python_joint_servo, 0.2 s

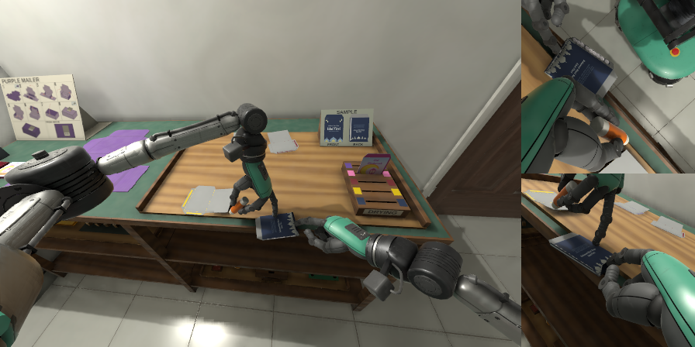R joints 36 50 -51 125 53 -36 20, 426 2 759, -3 48 -88, 73 61 30, 0, tips 33 78 94, 29 110 121, 6 40 64, -9 37 59, -22 38 54. L joints 88 45 -75 100 91 -103 -32, 449 196 826, -22 59 -77, 10 80 59, 12, tips 16 -32 124, 21 -59 127, 4 -58 126, -19 -141 101, -20 -37 55. Torso joints 158. Base. Head 18 29. Camera 189 28 1204, 69 27 -67, 30 -95 -7
right.servo_j([0.637, 0.876, -0.885, 2.174, 0.931, -0.635, 0.352])
right.gripper.move(0.000)
right.move_thumb(0.033, 0.078, 0.094)
right.move_index(0.029, 0.110, 0.121)
right.move_middle(0.006, 0.040, 0.064)
right.move_ring(-0.009, 0.037, 0.059)
right.move_little(-0.022, 0.038, 0.054)
left.servo_j([1.534, 0.791, -1.317, 1.745, 1.589, -1.792, -0.561])
left.gripper.move(0.012)
left.move_thumb(0.016, -0.032, 0.124)
left.move_index(0.021, -0.059, 0.127)
left.move_middle(0.004, -0.058, 0.126)
left.move_ring(-0.019, -0.141, 0.101)
left.move_little(-0.020, -0.037, 0.055)
torso.move(0.158)
base.move(0.000, 0.000, 0.000)
head.move(0.315, 0.511)

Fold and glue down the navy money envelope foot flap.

right.servo_j([0.632, 0.861, -0.893, 2.166, 0.915, -0.635, 0.352])
right.move_thumb(0.033, 0.078, 0.095)
right.move_index(0.030, 0.111, 0.121)
right.move_little(-0.021, 0.038, 0.054)
left.servo_j([1.536, 0.777, -1.332, 1.731, 1.578, -1.808, -0.554])
left.gripper.move(0.000)
left.move_thumb(0.017, -0.043, 0.121)
left.move_index(0.021, -0.051, 0.124)
left.move_middle(0.004, -0.053, 0.123)
left.move_ring(-0.022, -0.138, 0.103)
